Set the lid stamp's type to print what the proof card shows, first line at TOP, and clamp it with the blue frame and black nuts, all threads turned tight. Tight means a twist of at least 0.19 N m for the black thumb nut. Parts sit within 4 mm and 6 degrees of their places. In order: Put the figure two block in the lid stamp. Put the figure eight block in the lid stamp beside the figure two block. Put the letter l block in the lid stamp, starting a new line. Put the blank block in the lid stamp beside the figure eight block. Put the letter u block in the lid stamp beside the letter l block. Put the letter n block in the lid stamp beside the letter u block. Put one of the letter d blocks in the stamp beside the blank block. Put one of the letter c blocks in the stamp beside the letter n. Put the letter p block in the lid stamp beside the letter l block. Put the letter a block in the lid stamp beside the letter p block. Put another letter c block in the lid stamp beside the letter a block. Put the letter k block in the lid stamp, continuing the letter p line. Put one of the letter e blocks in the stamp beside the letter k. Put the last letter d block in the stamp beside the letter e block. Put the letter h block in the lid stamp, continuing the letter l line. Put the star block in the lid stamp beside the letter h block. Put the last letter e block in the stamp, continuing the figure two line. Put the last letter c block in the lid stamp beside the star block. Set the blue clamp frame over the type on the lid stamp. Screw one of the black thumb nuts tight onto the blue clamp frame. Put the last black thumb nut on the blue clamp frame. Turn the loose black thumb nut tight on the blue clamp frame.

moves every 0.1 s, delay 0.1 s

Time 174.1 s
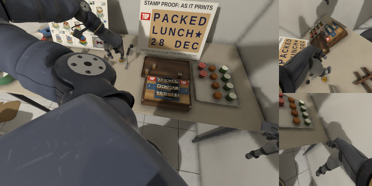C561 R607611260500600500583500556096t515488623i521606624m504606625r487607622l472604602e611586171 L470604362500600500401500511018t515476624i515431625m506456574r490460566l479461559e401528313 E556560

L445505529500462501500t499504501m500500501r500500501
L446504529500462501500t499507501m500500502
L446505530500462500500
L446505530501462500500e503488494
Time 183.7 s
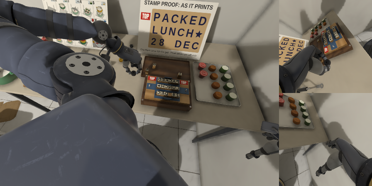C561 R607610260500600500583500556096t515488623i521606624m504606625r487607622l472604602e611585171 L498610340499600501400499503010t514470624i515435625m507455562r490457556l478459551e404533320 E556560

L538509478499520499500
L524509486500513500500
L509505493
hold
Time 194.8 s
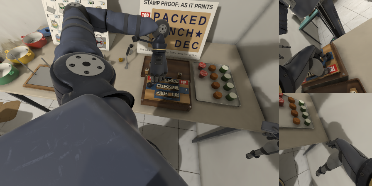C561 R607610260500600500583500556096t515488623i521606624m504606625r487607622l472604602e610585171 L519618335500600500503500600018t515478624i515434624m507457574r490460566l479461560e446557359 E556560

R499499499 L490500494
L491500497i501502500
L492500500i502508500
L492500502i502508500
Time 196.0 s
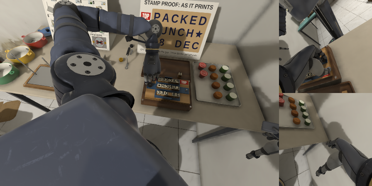C561 R608610260500600500583500556096t515488623i521606624m504606625r487607622l472604602e611585171 L512618338499600500503500600020t515478624i516430626m507457574r490460566l479461560e441555357 E556560

L513500503
L513500500i498499500
L512500496i498496500
L510500494i498493501
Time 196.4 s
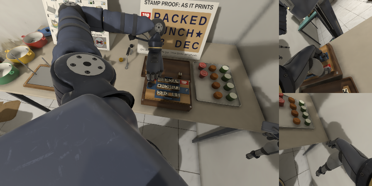C561 R607610259500600500583500556096t515488623i521606624m504606625r487607622l472604602e611585171 L515618339499600500504500600016t515478624i516438624m507457574r490460566l479461560e444556358 E556560

L507501493i498490502e508498503
L505501491i498488502e505497502
L503501489i498486502e502499501
L499501488i498484502e501501500
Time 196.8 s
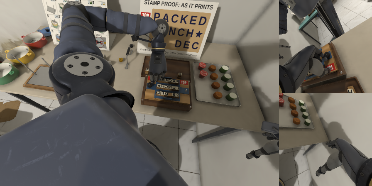C561 R607610259500600500583500556096t515488623i521606624m504606625r487607622l472604602e611585171 L518618337500600500503500600016t515478624i516438624m507457574r490460566l479461560e447556359 E556560

L494501489i498483502e497502498
L491501490i499485502e495499498
L490500494e493498497
L491500497i501501500e492498497
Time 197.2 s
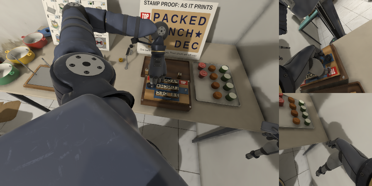C561 R607610260500600500583500556096t515488623i521606624m504606625r487607622l472604602e611586171 L517618333500600500503500600024t515478624i514421626m507457574r490460566l479461560e445556358 E556560

L491500499i501507499
L492500501i501508499
L492500504i501507499
L493500506i500507500
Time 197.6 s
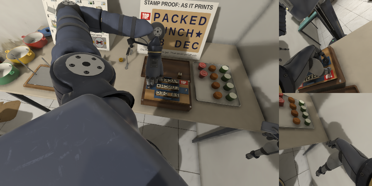C561 R607610260500600500583500556096t515488623i521606624m504606625r487607622l472604602e611585171 L513618333500600500503500600023t515478624i515424625m507457574r490460566l479461560e442555357 E556560

L496500508
L498500509i501508499
Li501508499
L501500503i501509499
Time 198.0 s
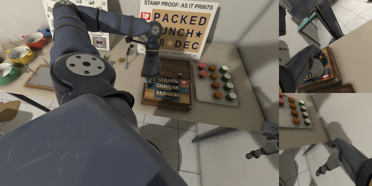C561 R607610260500600500583500556096t515488623i521606624m504606625r487607622l472604602e611585171 L511618336500600500503500600023t515478624i515425626m507457574r490460566l479461560e440554357 E556560

Li500508499
Li500507499
hold
hold
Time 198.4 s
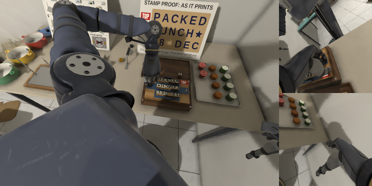C561 R607610260500600500583500556096t515488623i521606624m504606625r487607622l472604602e611585171 L511618336499600500504500600020t515478624i516430625m507457574r490460566l479461560e440554357 E556560

L503500504
L505500507i499503499
L508500507
L510500505i499501499
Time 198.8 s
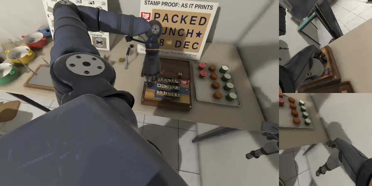C561 R607610260500600500583500556096t515488623i521606624m504606625r487607622l472604602e611585171 L512618337499600500503500600019t515478624i516432625m507457574r490460566l479461560e441555357 E556560

L512499503i499499500
L512500500i498495501
L511500496i498493501
L510500494i498491502
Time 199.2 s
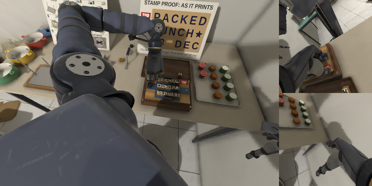C561 R607610260500600500583500556096t515488623i521606624m504606625r487607622l472604602e611585171 L516618339500600500503500600016t515478624i516437624m507457574r490460566l479461560e445556358 E556560

L508501492i498489502
L506501490i498487502
L502501489i498486502
L498501488i498484502
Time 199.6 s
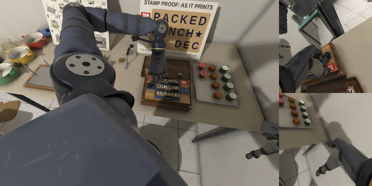C561 R607610259500600500583500556096t515488623i521606624m504606625r487607622l472604602e611585171 L518618337500600500503500600016t515478624i515437624m507457574r490460566l479461560e446557359 E556560

L494501489i498484502
L491501491i499487501
L490500494i500495500
L491500497i501505500
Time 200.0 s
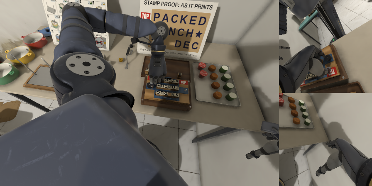C561 R607610260500600500583500556096t515488623i521606624m504606625r487607622l472604602e611585171 L517618334500600500503500600025t515478624i513420626m507457574r490460566l479461560e445557359 E556560

L491500500i501509499
L492500502
L492500504i501507499
L493500506i501506500
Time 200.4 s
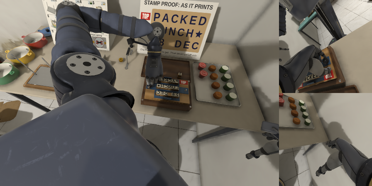C561 R607610260500600500583500556096t515488623i521606624m504606625r487607622l472604602e611585171 L513618333500600500503500600023t515478624i514424625m507457574r490460566l479461560e442555357 E556560

L496500508i501507500
L499500509i501508499
L502501509i501508499
L505501509i501509499
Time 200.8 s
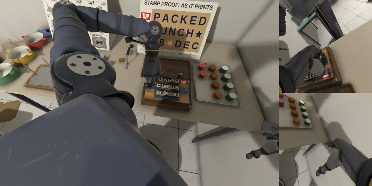C561 R607610260500600500583500556096t515488623i521606624m504606625r487607622l472604602e611585171 L511618336500600500503500600022t515478624i515425626m507457574r490460566l479461560e440555357 E556560

L508500508i500508499
L510500505
L512499502
L512499500i498499500
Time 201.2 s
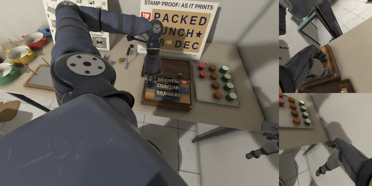C561 R608610260500600500583500556096t515488623i521606624m504606625r487607622l472604602e611585171 L513619339499600500504500600017t515478624i517435625m507457574r490460566l479461560e443556357 E556560

Li498495501
Li498492501
Li498490501
Li497488502
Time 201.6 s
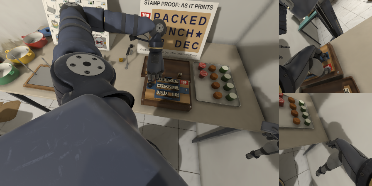C561 R607610259500600500583500556096t515488623i521606624m504606625r487607622l472604602e611585171 L515618339499600500503500600015t515478624i516438624m507457574r490460566l479461560e444556358 E556560

L502500498i497487502
Li498487502
L503500497i498486502
L504500496i498485501
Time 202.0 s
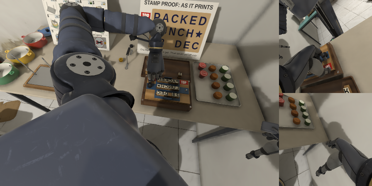C561 R607610259500600500583500556096t515488623i521606624m504606625r487607622l472604602e611585171 L516618339500600500503500600017t515478624i515435624m507457574r490460566l479461560e444556358 E556560

L506501495i498484501
L507501494i498483501
L506501493i498482501
L504501491i498482501
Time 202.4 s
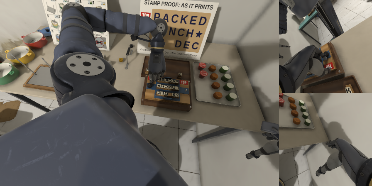C561 R607610259500600500583500556096t515488623i521606624m504606625r487607622l472604602e611585171 L518618339500600500503500600018t515478624i515434624m507457574r490460566l479461560e446557358 E556560

L502501490i498482501
L499501491i499486501
L498500492
L499499494i501504501
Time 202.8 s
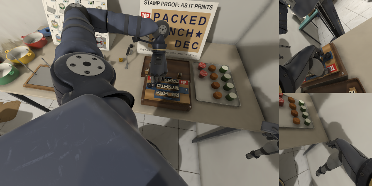C561 R607610260500600500583500556096t515488623i521606624m504606625r487607622l472604602e611585171 L519619336500600500503500600027t515478624i513416626m507457574r490460566l479461560e447558359 E556560

L498500495i502512500
L497500496i502513499
L496500496
L495500497i501506499
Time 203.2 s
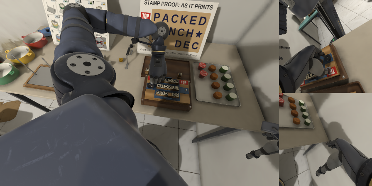C561 R607610260500600500583500556096t515488623i521606624m504606625r487607622l472604602e611585171 L518619334500600500503500600023t515478624i514423626m507457574r490460566l479461560e446557359 E556560

L494500498i500504500
L493500499i500505500
L493500500i501505500
L493500501
